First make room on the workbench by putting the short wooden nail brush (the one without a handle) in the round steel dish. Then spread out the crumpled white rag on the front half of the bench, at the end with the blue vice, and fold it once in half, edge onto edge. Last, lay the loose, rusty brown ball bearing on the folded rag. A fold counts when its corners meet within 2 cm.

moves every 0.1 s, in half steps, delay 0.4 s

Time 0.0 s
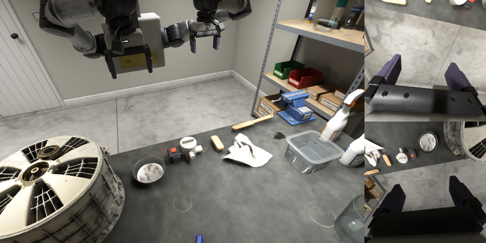C538 R458559383500600500404500472094e392526429 L520568456500600500404500472094e570537519

hold
B504500502
B513500508
B527500516
B540500524
B551499531
B558498536
B562496538
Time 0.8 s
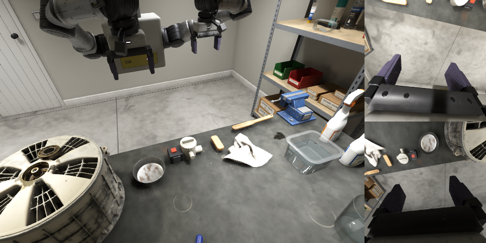C538 R461559381500600500404500471094e393526427 L522568455500600500404500471094e571537518

B563494539
B562493538
B556492536
B548492531
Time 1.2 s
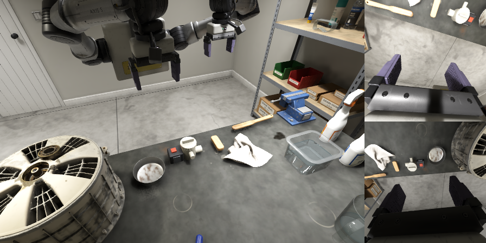C538 R481559363500600500408500462094e408526405 L536568443500600500408500462094e577537512

B538492524
B526494517
B513497509
hold
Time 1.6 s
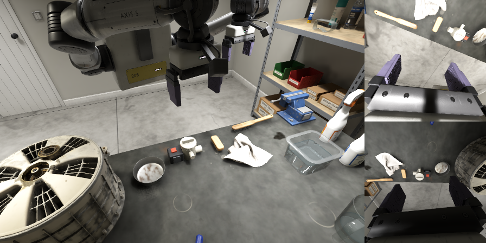C538 R505558344500600500412500452094e428526378 L550567429500600500412500452094e584537502

hold
hold
hold
hold
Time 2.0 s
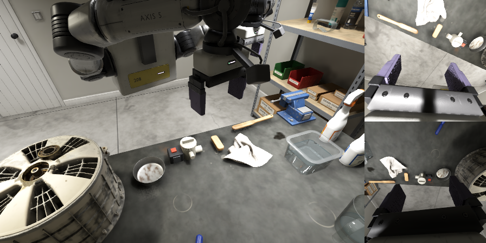C538 R514558338500600500414500448094e438526365 L555567424500600500415500448094e587537498

hold
L498504500
L494522498500502500500
L490546494500504500495
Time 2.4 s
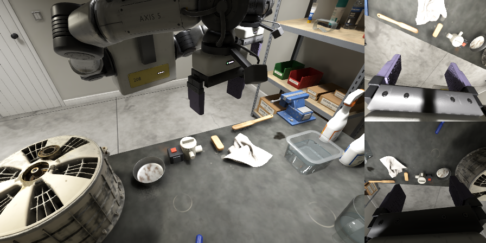C538 R513559338500600500414500448094e438526366 L555568425500600500414500448094e587537499

L482572490500506500500
L478590488500508500491
L476600489500510500500e508526476
L476600487500510500492
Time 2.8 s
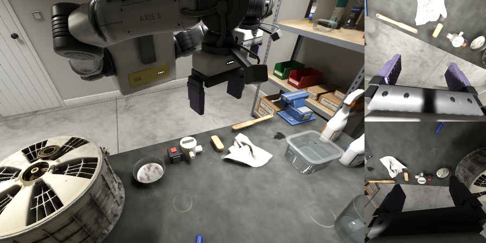C538 R513559338500600500414500448094e438526366 L554571425500600500414500449094e587537498

L474600487500508500500
L474600489500508500497
L476600489500510500500
L476600487498510502496e501534458
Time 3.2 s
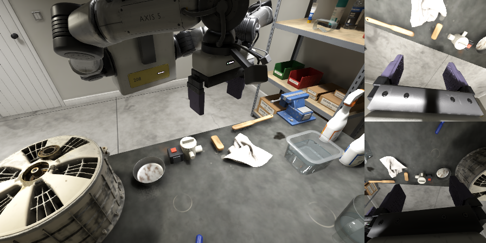C538 R513559338500600500414500448094e438526366 L549590422500600500411500454081e589543494

L476600487498508502500
L476600489500508500497
L476600489500508500500
L474600487500510500496
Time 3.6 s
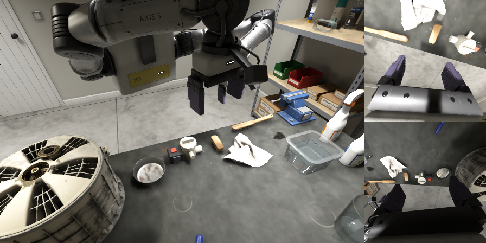C538 R513559338500600500414500448094e438526366 L544612419500600501408500460074e590550486

L476598489500510500500e493546452
L478592488498508500500e489544454
L482574490498506500500
L486552494500504500500
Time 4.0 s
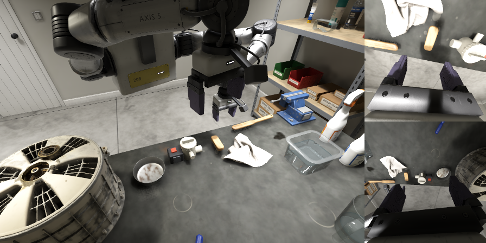C538 R513559338500600500414500448094e438526366 L539633417500600500406500466067e590559476

L494526496
hold
L500500500
hold
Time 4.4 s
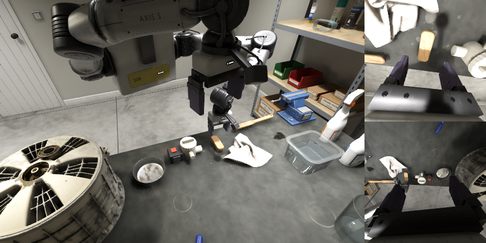C538 R513559338500600500414500448094e438526366 L534651415500600500404500472067e588569466

L500504500
L502524500
L502548500
L502564498
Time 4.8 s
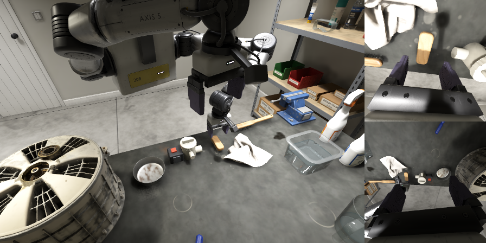C538 R513559338500600500414500448094e438526366 L534653414500600500404500472067e587571465

L502570498e492536484
L504566500
L504554500
L502532500
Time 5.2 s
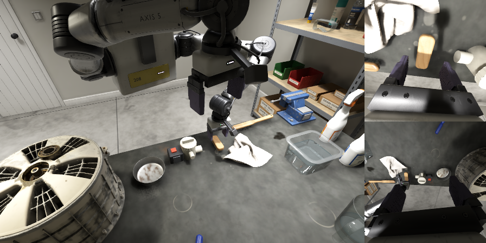C538 R513559338500600500414500448094e438526366 L534660414500600500404500472067e587575464

hold
hold
L500498500500500500460
L500498500500500500460
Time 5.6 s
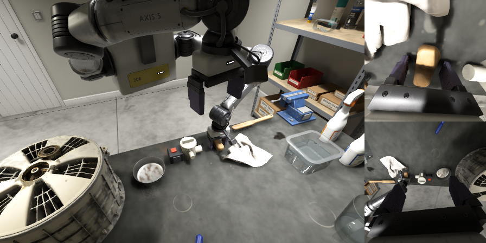C538 R513559338500600500414500448094e438526366 L535673414500600500404500472067e585582461

L500500500500500500460
L500500500500500500460
L500500500500500500460
L500500500500500500460
L500500500500500500464
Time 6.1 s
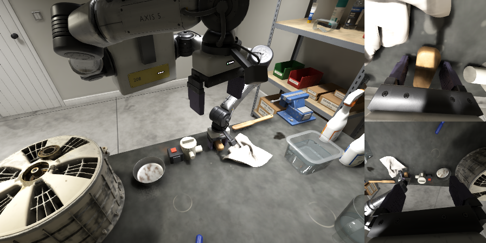C538 R513559338500600500414500448094e438526366 L535673414500600500404500472063e585583461

hold
hold
hold
L496476498
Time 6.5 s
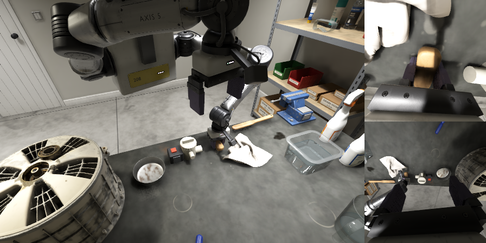C538 R513559338500600500414500448094e438526366 L535673414500600500404500472036e585583461

L494448496
L490420494
L486404492e504438500
L476398489
L466404483
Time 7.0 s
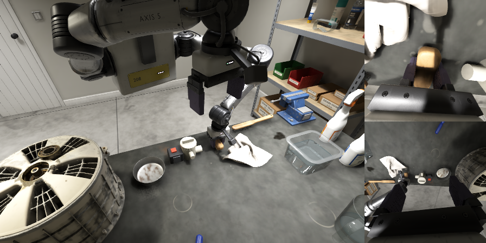C538 R513559338500600500414500448094e438526366 L534670414500600500404500472035e585582461

L445418473
L429434465
L415456460e452476421
L409476456e444484413
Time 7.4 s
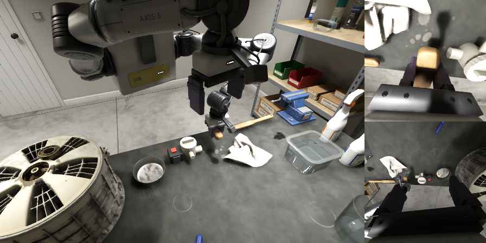C538 R514559338500600500414500448094e438526366 L530650412500600500404500472035e586571462

L405490454
L405496454
L405502456
L403500454e424506426
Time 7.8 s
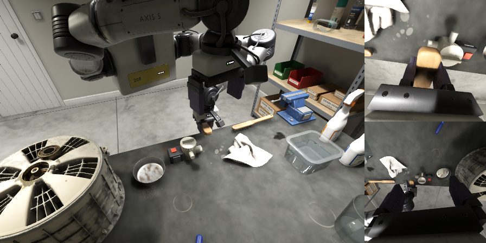C538 R513559338500600500414500448094e438527366 L515637404500600500404500472035e579564450

L403500454e419504430
L403500454e417508436
L405502454e417510444
L407506454
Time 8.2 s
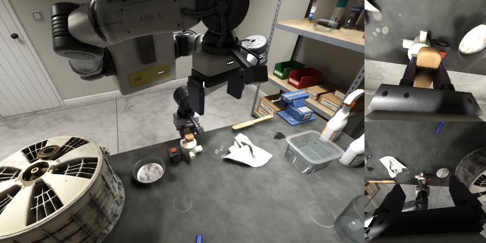C538 R513559338500600500414500448094e438526366 L494637395500600501404500472035e565564432

L411518458
L419534462
L435556467
L449568475
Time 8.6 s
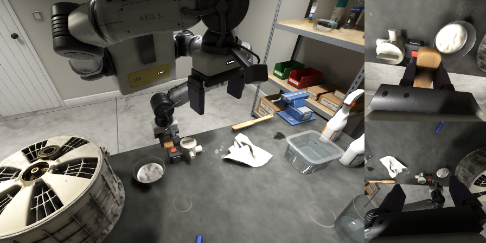C538 R513559338500600500414500448094e438526366 L474637385500600501404500472035e547566418

L468564485
L482552490e474528495
L494530496
hold
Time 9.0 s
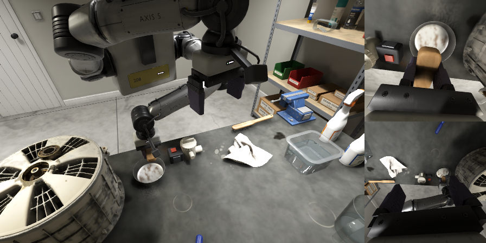C538 R513559338500600500414500448094e438527366 L458646377500600501404500472035e530573410

hold
hold
L500522498
L500544498
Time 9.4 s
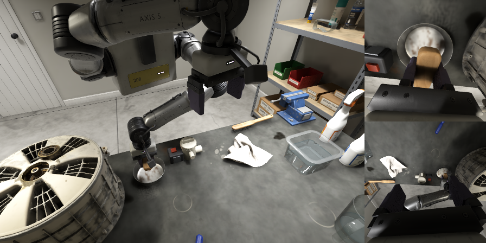C538 R513559338500600500414500448094e438527366 L454655376500600500404500472035e523580408

L500556498
L500556496
L500552496
L500546498500500500517
L500528498
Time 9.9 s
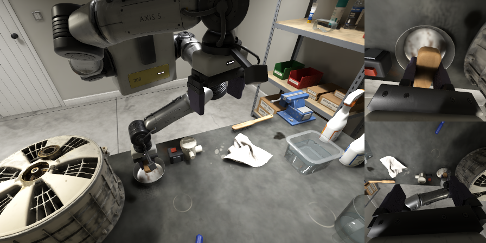C538 R513559338500600500414500448094e438527366 L454659375500600500404500472035e522583408

hold
hold
hold
hold
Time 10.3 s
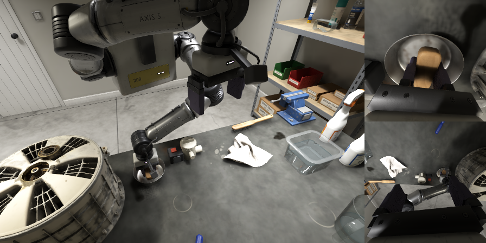C538 R513559338500600500414500448094e438527366 L454671375500600501404500472035e520591409

hold
hold
hold
hold
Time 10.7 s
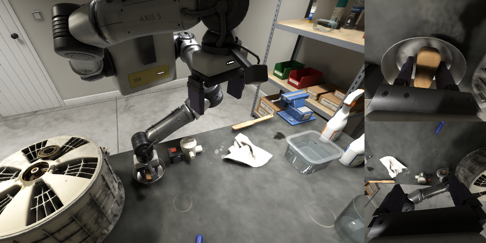C538 R513559338500600500414500448094e438527366 L454672375500600500404500472052e520592409

L502474500e504474496
L502444500
L502414498
L504398500
L516392504
L534398505500500500497e544430509
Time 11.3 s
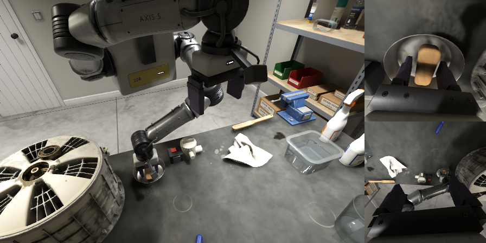C538 R513559338500600500414500448094e438527366 L454668375500600500404500472052e520590409

L562418509
L586442512500500500496
L602470516
L610488516
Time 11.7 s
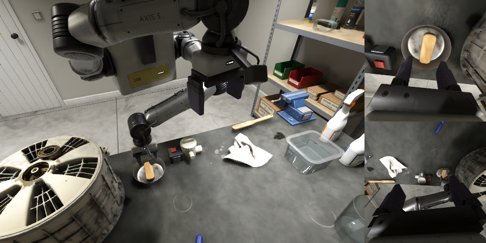C538 R513559338500600500414500448094e438527366 L456647375500600500404500472052e525578409

L610498514e585490550
L610500514500500500496e577488552
L612502516e573490556
L612502518
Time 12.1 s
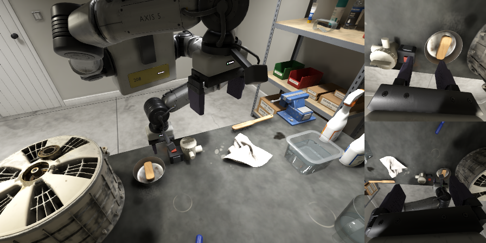C538 R513559338500600500414500448094e438526366 L475636378500600500404499472048e541568415

R502508504500504500500 L612500516
R504522506500508500492 L610500516502500498496
R506552512500518500500 L610500516e555494565
R510578520500528500484 L610502516e549494563
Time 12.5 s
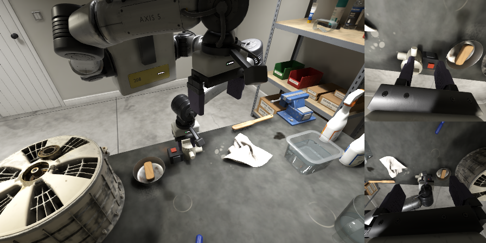C538 R513559338500600500414500448094e438527366 L499636381499600499404499472044e559566426

R515596526500534500500 L610504514500498500500e545500563
R517604530500536500484 L610506514500496500500e541504563
R519608532500538500500 L610508516500494500500e537506563
R521604536500538500493 L610510516500492500497e531506557
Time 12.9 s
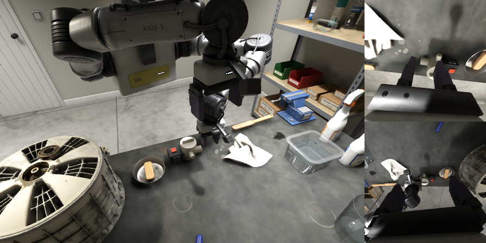C538 R515566340500600500410500457092e437528365 L522636384500600500404500472040e573565440

R523600542500538500500 L610514516500492498500
R525598545500538500493 L610516516500490498500
R529594551500536500500e538530509 L608518516500488500500
R531590557500536498494e544526515 L608516516500488500500
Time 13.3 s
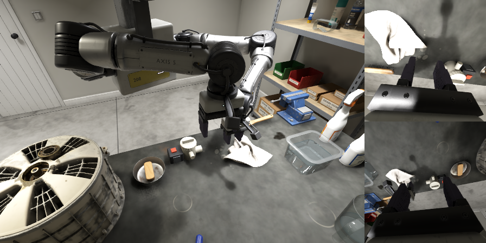C538 R518588346500600500402500483067e438534362 L546637387499600500405499469040e582566454

R535586561500536498500e548526521 L602516514500490498500
R535582565500536500495 L592514512500490498500
R539578569500534500500 L562510509
R541574571500532500495 L534506505500496500500
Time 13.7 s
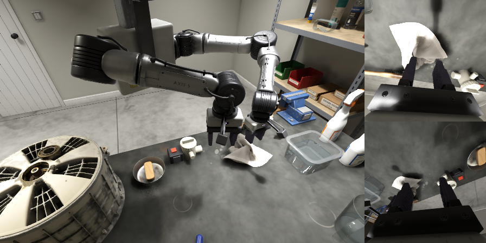C538 R524609357500600500400500510053e444541362 L569641390499600500408499462037e587568464

R542570573500532500500 L512502502
R539566571500532500497e547556529
R533554559500526498500e534556519
R523540544500518498500e524546513
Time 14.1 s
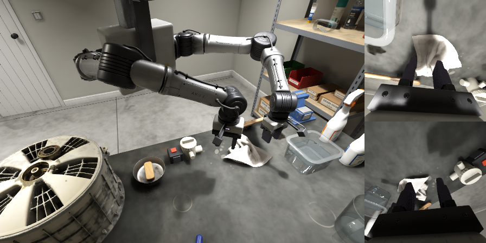C538 R532627371500600500406500535042e455547367 L586643392500600500410500457037e589571469

R512520522e512524508
R504508508500502500500
hold
hold
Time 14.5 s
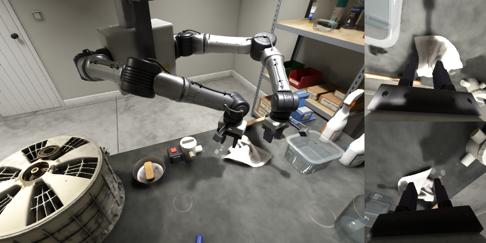C538 R540639385500600500416500554038e466558373 L587644393500600500410500456037e589571470

R500520498 L502518500
R502544500 L502540500e498510492
R502568502e506564500 L502562502
R504582500 L504572502
R504586498e502582506 L504576502
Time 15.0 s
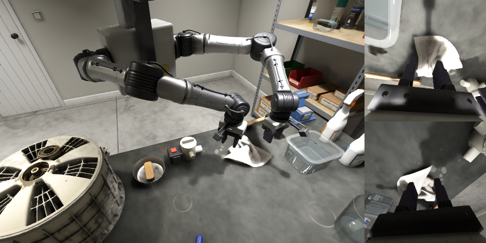C538 R541641387500600500417500556038e467561374 L587644393500600500410500456037e589571470

R504580502e502578510 L502574500
R502568502 L500564500
R502560500 L500558500
R502550498e500550512 L500548500
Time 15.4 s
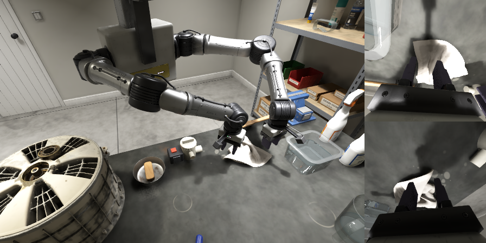C538 R542654386500600500417500556038e469573375 L588655393500600500410500456037e588576467

R500540500e496542508 L500540500
R498522500 L500522500
R500508500 L500508500
R500502500
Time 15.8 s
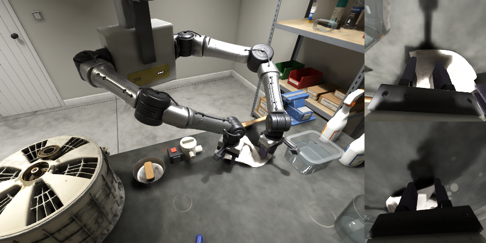C538 R542669387500600500417500555038e470587378 L588669393500600501410500456037e586584464

hold
R500500500500500500490 L500502500500500500490
R500502500500500500490 L498502500500500500490
R502504502500500500490 L496502500500500500490
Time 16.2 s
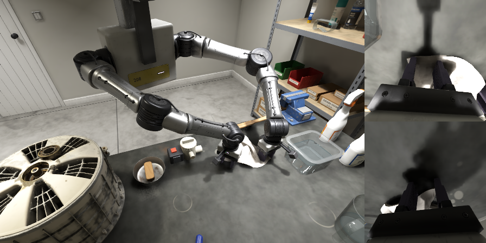C538 R542675386500600500417500555038e469592379 L588674393500600500410500456037e585587463

R504504502
R504504500500500500490 L494502500
R504504500500500500490 L492502500500500500490
R506504500498500500490 L492502500500500500490
R506504502498502500490 L492504500500500500490
R504504502498502498490 L492504500500500500490
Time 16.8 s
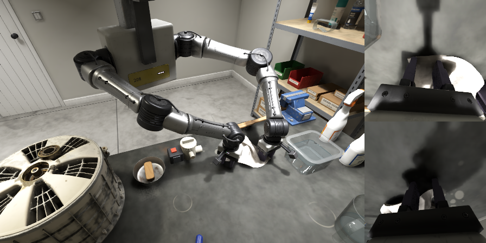C538 R543675387500600500417500555028e469593379 L588674393500600500410500456031e585587463

R502504500500500498491 L494502500500500500490
R502504500500500500491 L498502502500500500491
R500504500498500500494 L500502502500500500493
R500504500498500500495 L500502502500500500495
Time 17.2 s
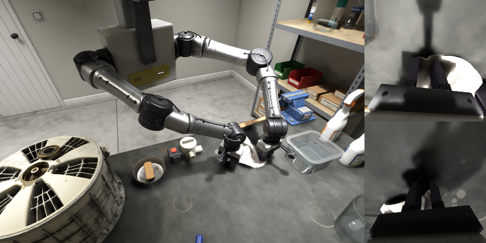C538 R544675387499600500417499556019e470593381 L587674392500600500410500456023e585587463

R500504500500500500495
hold
hold
R496490506498492500500 L496490510500502500500
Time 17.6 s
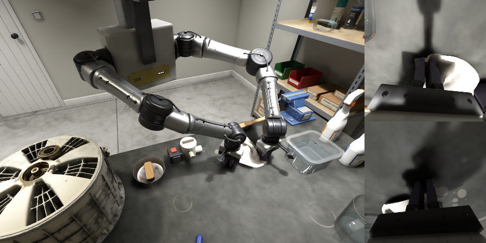C538 R544675387500600500417500555010e470594381 L586674392500600500410500456007e585587463

R492476514498482500500 L494476518500506500500
R490460520500472500490 L493460526500508500500
R488450522500464500500 L493450530502510500500
R488442522500462500500 L491446532502510500500
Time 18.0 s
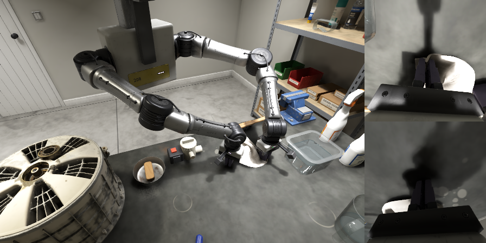C538 R544675387500600501417500555005e470594381 L586674392500600500410500456006e585587463

R487444524500462500500e494452484 L491446530500510502500e517462538
R487446526500462502500 L489446532500510502500
R487446526500462502500 L491444532500510500500
R487442526502462500500 L491442534502512500500
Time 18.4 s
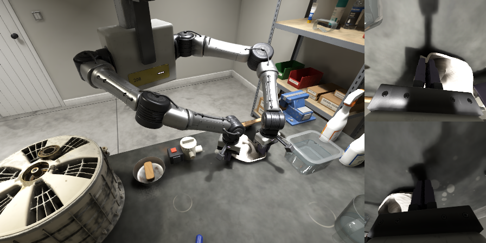C538 R542667390500600500408500539004e469588377 L585667397500600500408500461006e588582469

R487436526502462500500 L489438534502512500500
R485430526500462502500 L489432536500510500500
R483424528500460502500e494446494 L489426540500510500500
R483416532500462500500e490440494 L487416544500510500500
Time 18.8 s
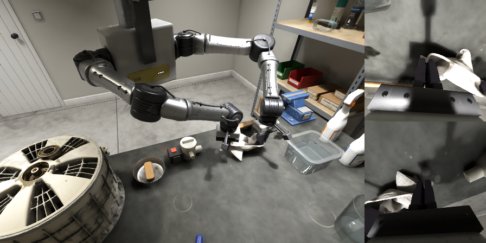C538 R540655396500600499401500512004e467578374 L583655404500600500405500468006e591575478

R481410532500464500500e488440494 L485408546502510500500e501462558
R481406530500468500500e486442496 L487406546502510500500e499464556
R481408530502472502500e488446500 L487408544502508502500e499470556
R483414532500476502500 L487414544500508502500e495476550
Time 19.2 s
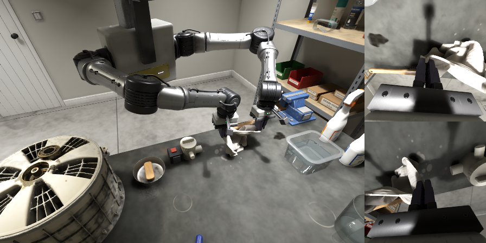C538 R536640401500600500401500483004e465568371 L580641412500600500403500475006e593568489

R485422532500480500500 L489420540500506500500
R485430532500486500500 L489430538
R487436530500492500500 L489438534502502500500
R489448528500496502500 L491448530
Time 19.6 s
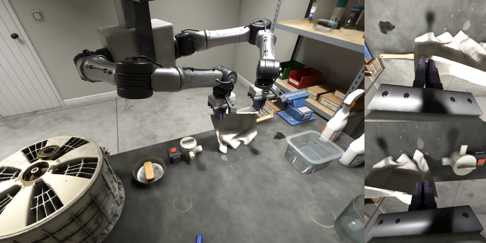C538 R532621408500600500408500460004e462556370 L577621422500600500402500482006e593561501

R492460524 L492458524
R494476514 L496476516
R498492506500498500500
hold
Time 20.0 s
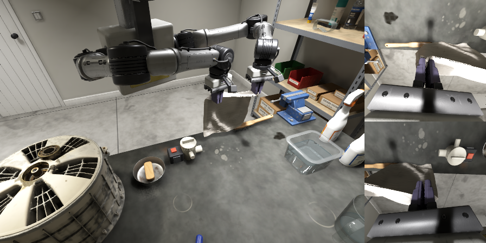C538 R529605415500600500413500451004e461547372 L575606430500600500401500485006e592558510

L500500498
hold
hold
hold
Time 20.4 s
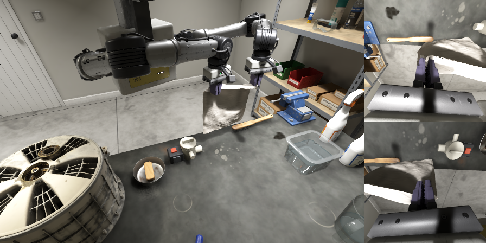C538 R528600418500600500413500450004e461544373 L574600434500600500401500486006e591558513

hold
R500504498 L500504498
R502524492 L502524492
R504546484 L504546484
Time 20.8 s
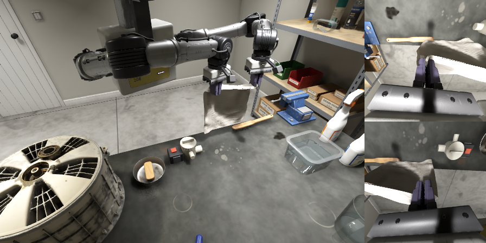C538 R528600419500600500414500450004e461544373 L574600434500600500401500486006e591557513

R506560478e502530490 L506562478
R505566472e500534488 L507566474
R509564462e498538486 L509564464
R511560452e494538484 L511560454
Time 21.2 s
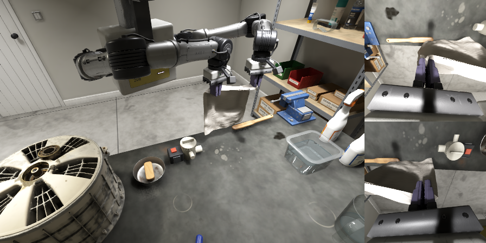C538 R528602418500600500414500450004e461545373 L574602433500600500401500486006e592558512

R515548440e492534484 L515550440
R517542432e490532484 L517540432
R517540428e490528486 L518538426
R516542426 L518542426
